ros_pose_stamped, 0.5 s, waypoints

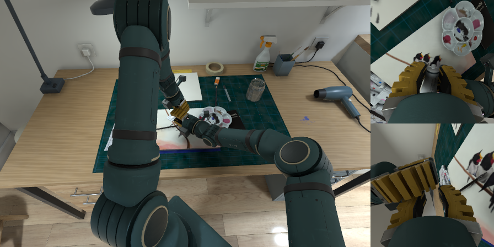R 436 437 119, -2 98 -18, 15 -18 -97, 28. L 483 450 123, 29 -17 -94, 0 -98 18, 24. Camera 65 51 762, 45 41 -79, 67 -74 0
right_pose: {position: {x: 0.4361, y: 0.4367, z: 0.1194}, orientation: {x: -0.766, y: -0.063, z: -0.041, w: 0.639}}
right_gripper: {position: 0.0276}
left_pose: {position: {x: 0.4826, y: 0.4501, z: 0.1231}, orientation: {x: 0.986, y: 0.012, z: 0.145, w: 0.088}}
left_gripper: {position: 0.0239}

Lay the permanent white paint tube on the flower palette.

right_pose: {position: {x: 0.4339, y: 0.3407, z: 0.1478}, orientation: {x: -0.765, y: -0.064, z: -0.041, w: 0.639}}
right_gripper: {position: 0.0649}
left_pose: {position: {x: 0.5185, y: 0.4406, z: 0.1173}, orientation: {x: 0.985, y: 0.012, z: 0.146, w: 0.089}}
left_gripper: {position: 0.0195}
